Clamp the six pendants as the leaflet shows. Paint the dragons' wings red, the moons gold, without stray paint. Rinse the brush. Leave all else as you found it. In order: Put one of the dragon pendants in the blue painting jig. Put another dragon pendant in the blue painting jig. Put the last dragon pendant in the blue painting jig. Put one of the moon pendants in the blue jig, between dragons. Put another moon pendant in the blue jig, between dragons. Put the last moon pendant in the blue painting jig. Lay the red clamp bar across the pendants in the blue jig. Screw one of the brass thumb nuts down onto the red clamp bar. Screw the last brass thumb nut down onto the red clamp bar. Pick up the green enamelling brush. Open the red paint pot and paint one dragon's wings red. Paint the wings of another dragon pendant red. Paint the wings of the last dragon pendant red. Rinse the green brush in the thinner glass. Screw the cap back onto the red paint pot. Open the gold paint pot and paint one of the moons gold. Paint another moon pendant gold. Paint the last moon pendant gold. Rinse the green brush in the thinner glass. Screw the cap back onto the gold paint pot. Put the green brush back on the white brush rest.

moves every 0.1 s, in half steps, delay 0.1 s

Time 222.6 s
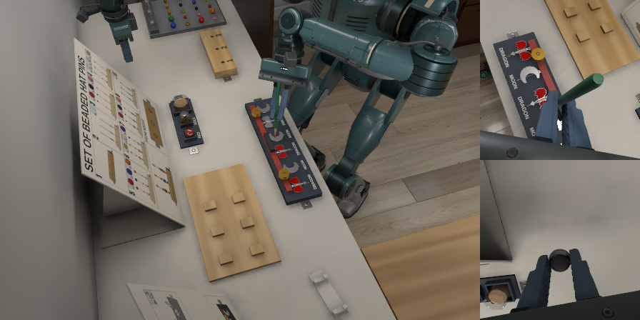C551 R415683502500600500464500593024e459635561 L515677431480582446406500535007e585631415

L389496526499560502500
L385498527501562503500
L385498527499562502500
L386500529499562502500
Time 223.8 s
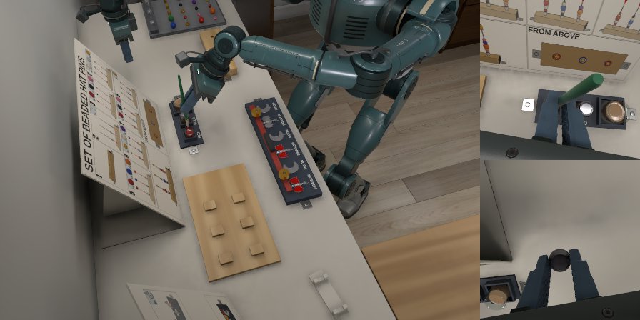C551 R415683502500600500464500593024e459636561 L459683444443581490483500599007e562644428

hold
hold
hold
L500492500
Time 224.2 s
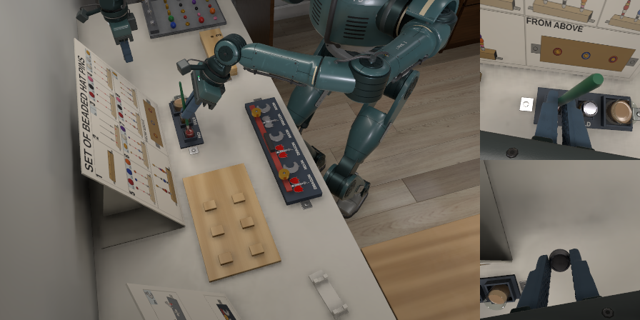C551 R415683502500600500464500593024e459636561 L459687444443581490483500599007e562646427

L500482500
L500476500
L500478500
L500486500
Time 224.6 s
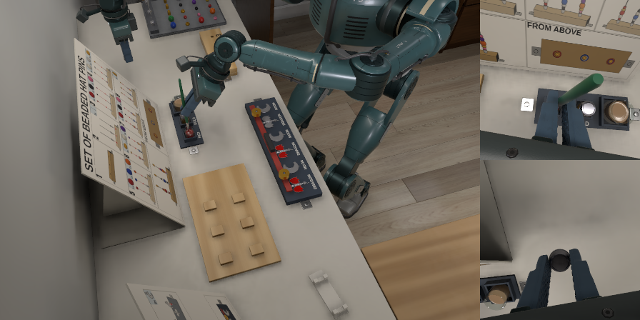C551 R415683502500600500464500593024e459636561 L459684444443581490483500599007e562644427

hold
hold
hold
hold
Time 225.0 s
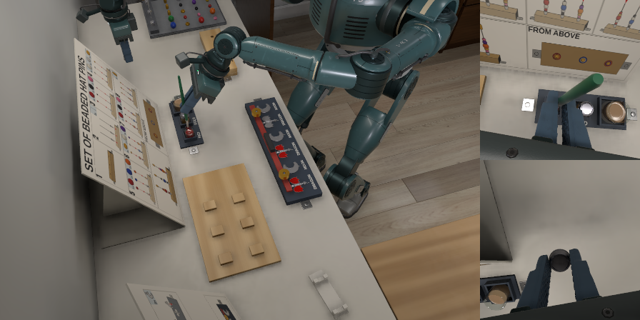C551 R415683502500600500464500593024e459636561 L459682444443581490483500598007e562643428

L502478501
L510458501502494501500
L545462504502474501500
L582482505501452498500
